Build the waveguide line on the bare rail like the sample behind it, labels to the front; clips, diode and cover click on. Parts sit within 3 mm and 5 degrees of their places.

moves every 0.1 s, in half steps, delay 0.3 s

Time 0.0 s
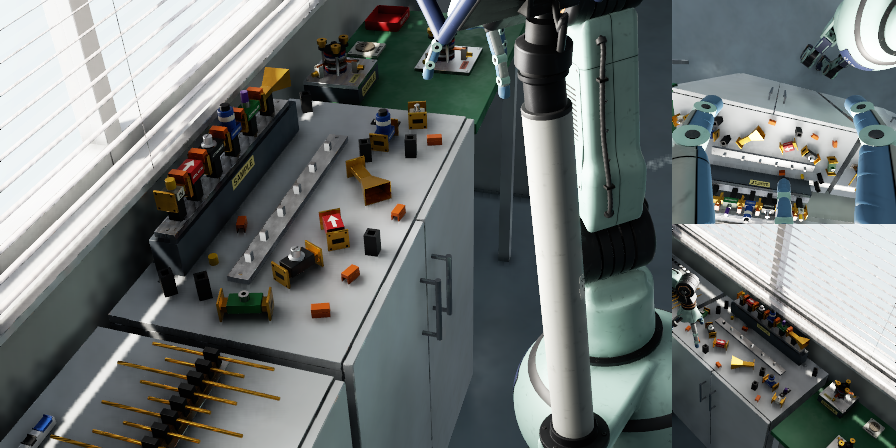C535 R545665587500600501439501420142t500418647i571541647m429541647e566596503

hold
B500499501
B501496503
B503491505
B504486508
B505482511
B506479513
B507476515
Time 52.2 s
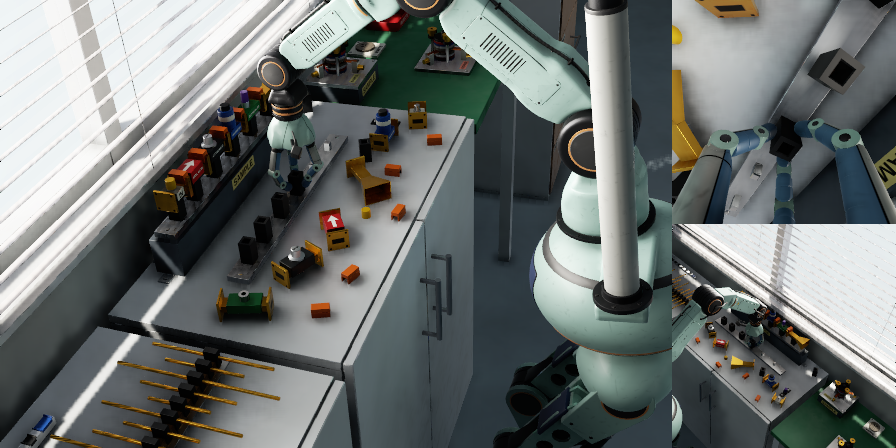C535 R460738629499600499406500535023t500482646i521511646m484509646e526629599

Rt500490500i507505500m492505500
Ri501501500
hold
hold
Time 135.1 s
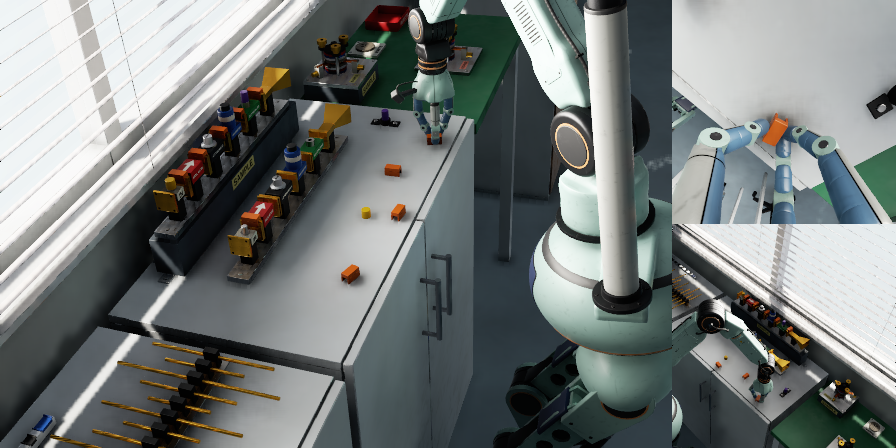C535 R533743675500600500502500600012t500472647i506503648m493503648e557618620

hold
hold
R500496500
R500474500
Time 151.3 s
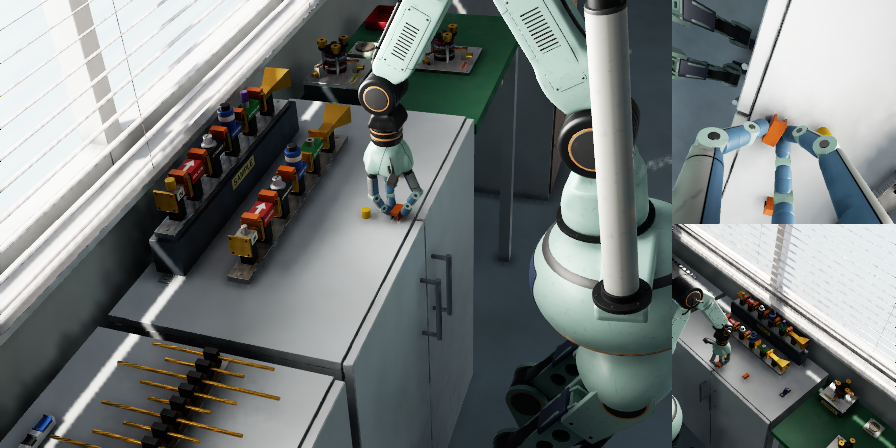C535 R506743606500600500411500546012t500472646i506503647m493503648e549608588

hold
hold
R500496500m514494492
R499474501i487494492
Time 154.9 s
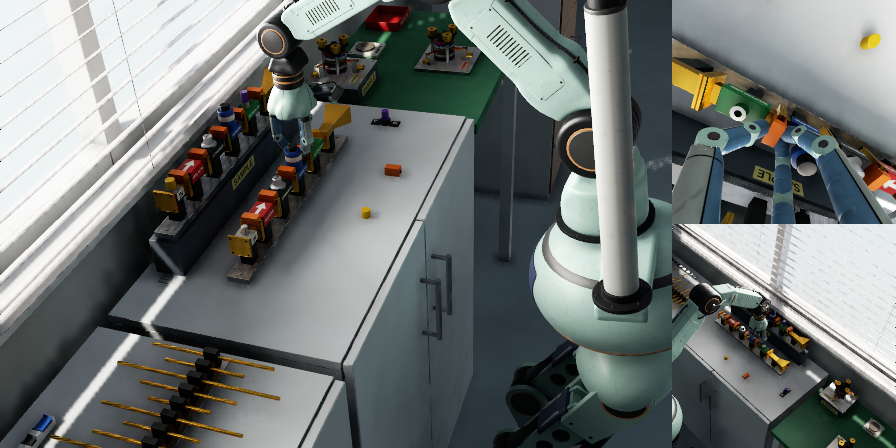C535 R462724634500600501463501407010t500473646i505501647m494502647e531624599

hold
Rt500494500
Rt500495501
hold
hold
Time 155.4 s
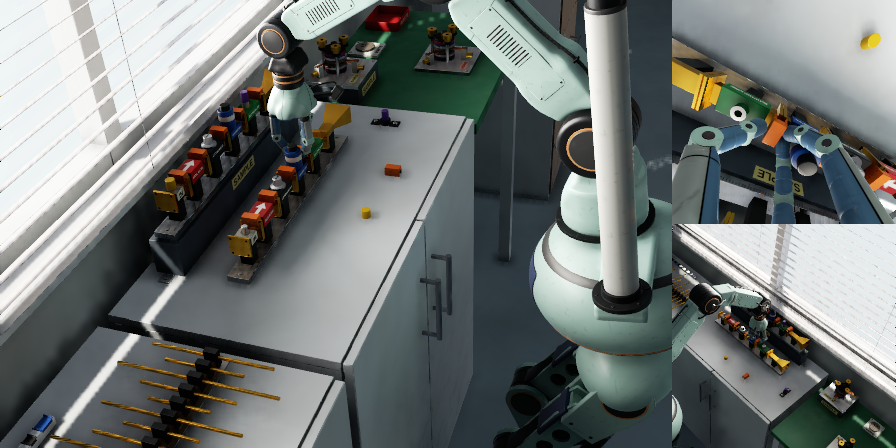C535 R462724634500600501463501407016t500469645i507504647m493504647e531624599

Rt500500501i499501499
Ri498501499
hold
Ri498501499
Ri497501499
R499496499
R499480499i497501500
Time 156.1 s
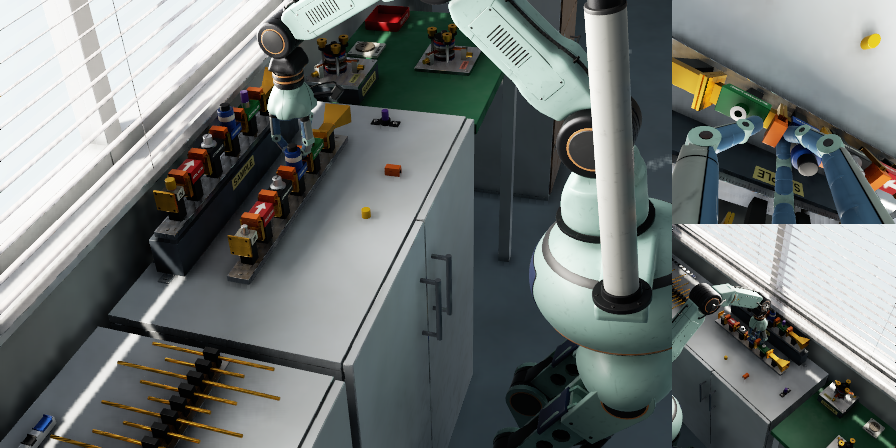C535 R462724634500600501463501407019t500465647i507504646m492504647e531624599

R504462499
R524462502i498501501
R549474506i499500500m501500499
R578486509i501500500
R599492511t500499500i501499499
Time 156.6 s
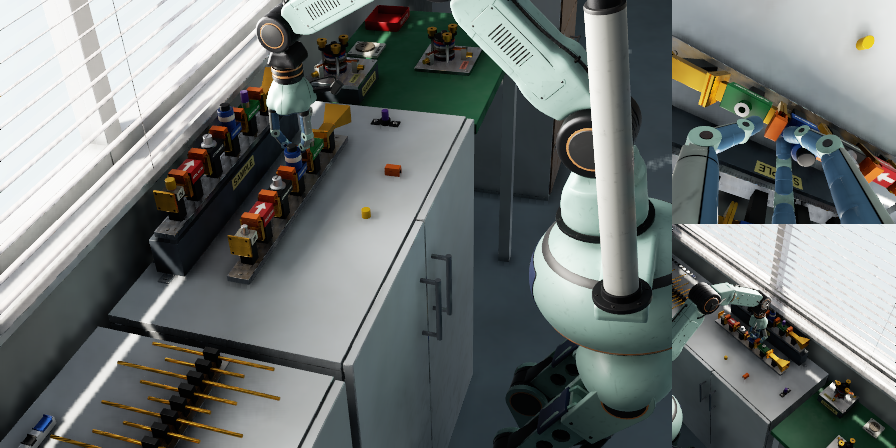C535 R463718634500600501463501407018t500465647i506505647m492504647e535621598

R607500511500498500500
R609508510
R604522511499500499500
R597538510
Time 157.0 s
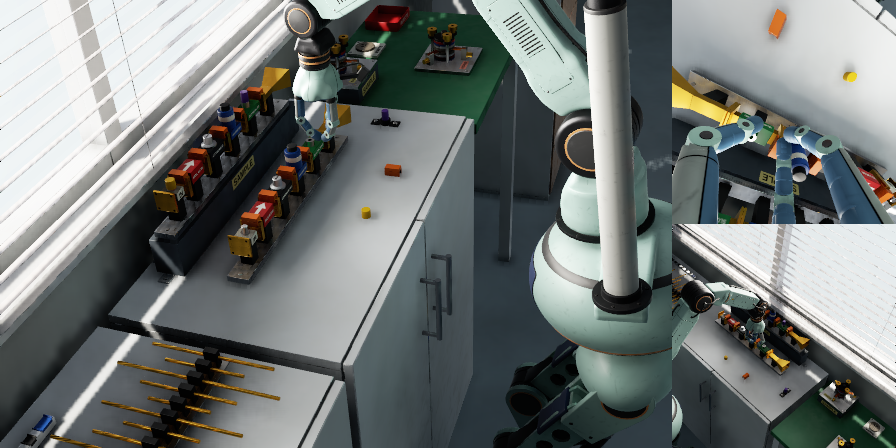C535 R481716636500600501463501407019t500465647i507504647m492504647e548611595

R579560508499498499500
R558576506
R531574504
R513560502
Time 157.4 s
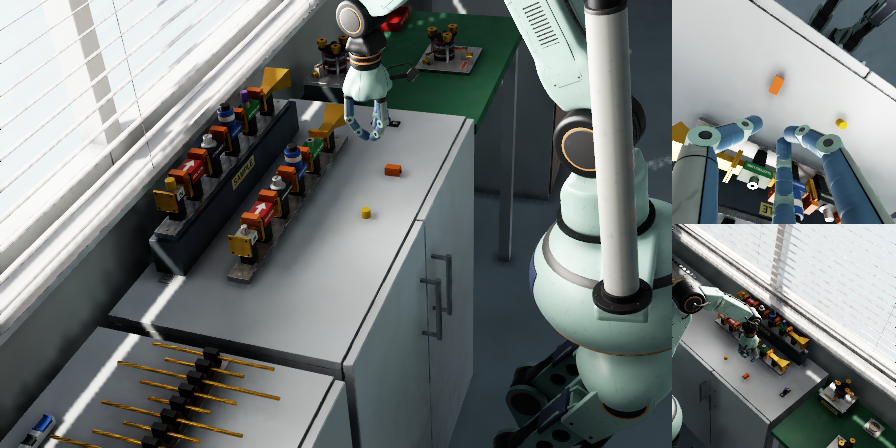C535 R503722638499600501464500407019t500464647i507504647m492504647e556607595

R503532500
hold
hold
R500500500
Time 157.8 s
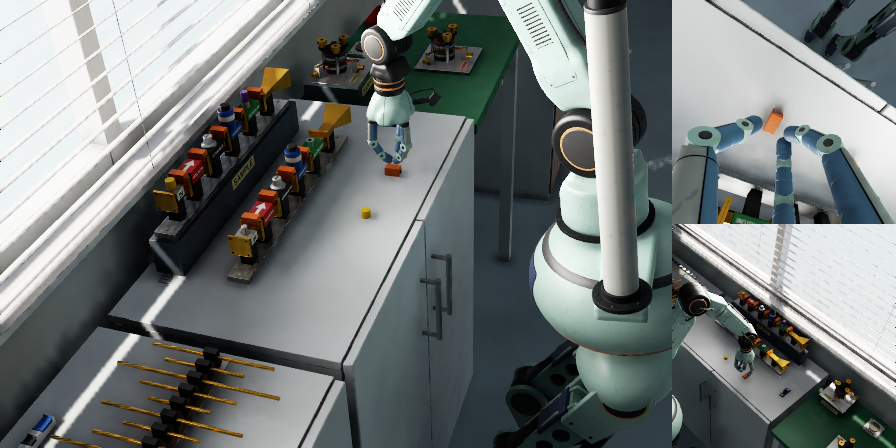C535 R509737639500600500464500407019t500464647i507504647m492504647e552610600

R499502501t500505500i496498500m504498500
R493510501500498500500
R487518501t500505500
R489522503500498500500t500505500
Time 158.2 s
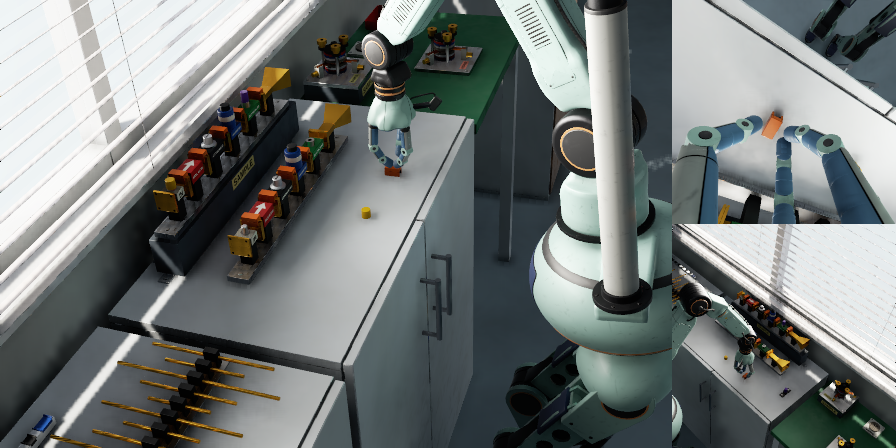C535 R509737639500600500464500407019t500464647i507504647m492504647e551610600

R496522501t500505500
R500516500t500505500
R500510500t500501500
R500506500t500503499i493497496m507497496
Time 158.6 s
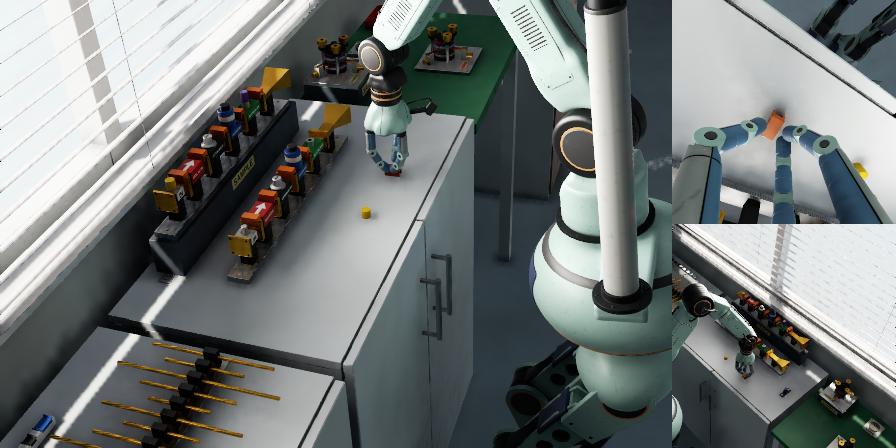C535 R507741640500600500466500406013t500471647i506503648m493503648e548613602

Rt500506497i489494493m512494493
Rt500509497i486493491m514493491
Rt500508497
hold
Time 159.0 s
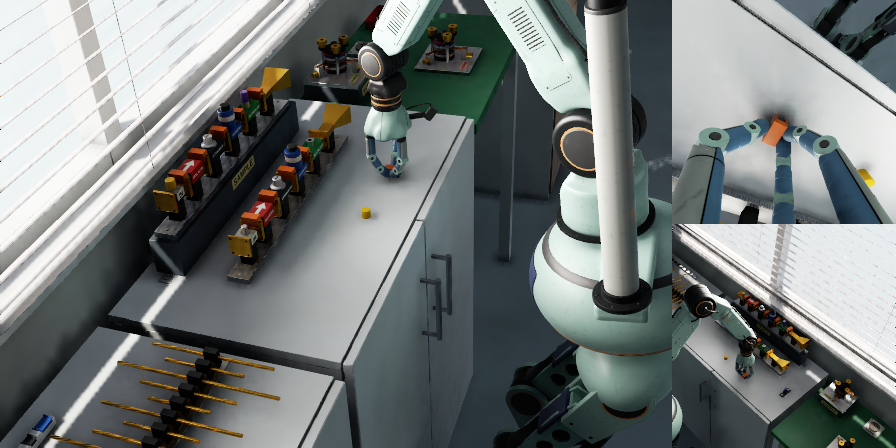C535 R507743640500600500466500406011t500473646i506502647m494503647e547614602

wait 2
R500496500
R500474500
R496448501
R487424504
R474412511
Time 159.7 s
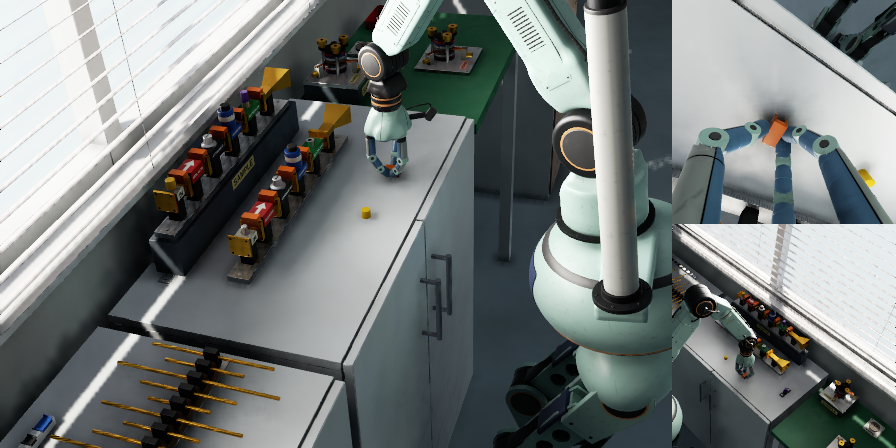C535 R507742640500600500466500406009t500474646i506502647m494502647e549612601

R450420523
R426440532
R408464537499502499500
R403480540
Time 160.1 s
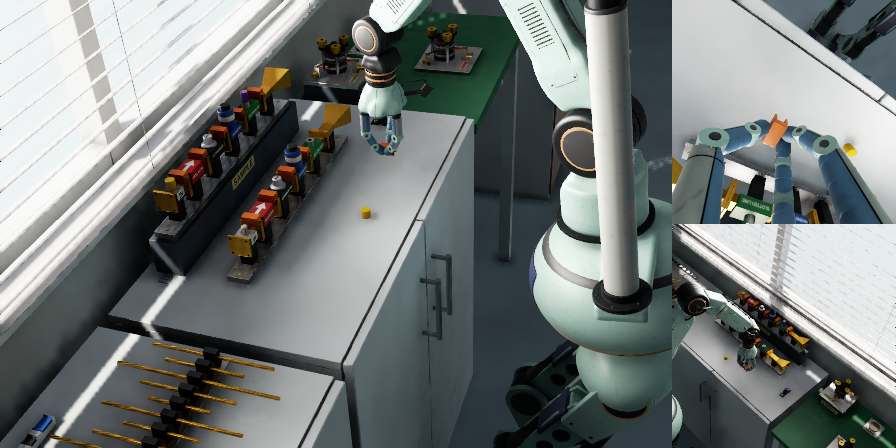C535 R503725641500600501466501406009t500474646i506502647m494502647e553608597

R404494541
R410502539
R431508529500502503500
R456512517
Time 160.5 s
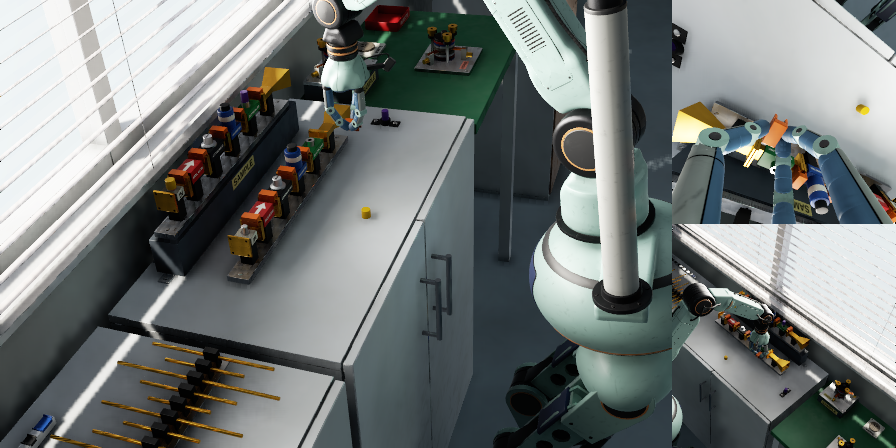C535 R483717650501600500465500406009t500474646i506502647m494502647e542618604

R479508509
R494502503
hold
hold
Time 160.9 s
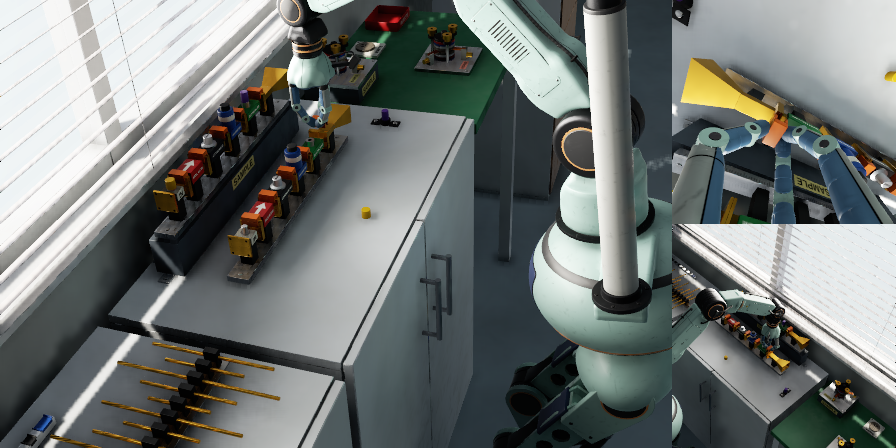C535 R470719655501600499464500407009t500474646i506502647m494502647e535626608

R503504500503502500500
R503508500
R501508499503502500500
R501508499
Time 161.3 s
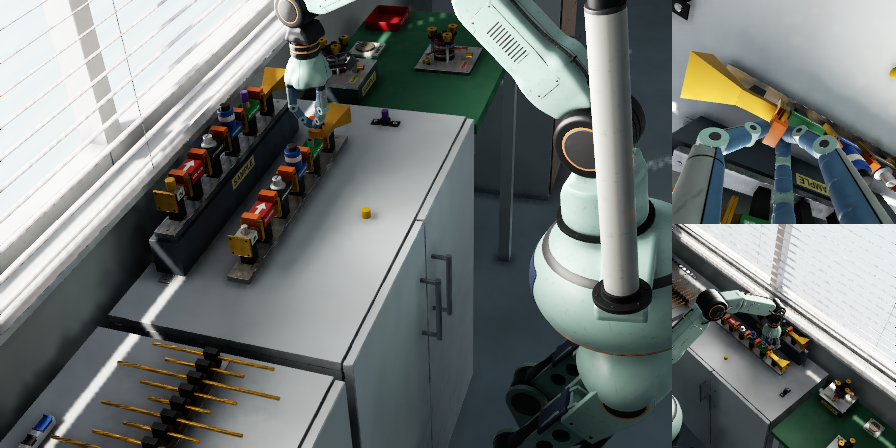C535 R470719655500600500464500407009t500474646i506502647m494502647e535625608

R503510500
R501512501
R499514501
R500516500
